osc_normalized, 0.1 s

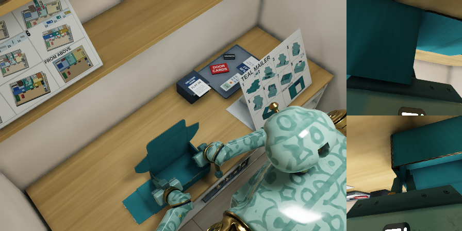R 416 -50 52, 55 -2 -84, 5 100 1, 11. L 447 158 51, 83 -7 -56, 9 100 0, 2. Base. Camera -65 446 1365, 44 -35 -83, -67 -74 -5

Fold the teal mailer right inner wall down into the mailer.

[0.002, 0.002, -0.037, 0.000, 0.000, 0.000, 0.53, 0.000, 0.000, 0.000, 0.000, 0.000, 0.000, 1.00, 0.000, 0.000, 0.000]
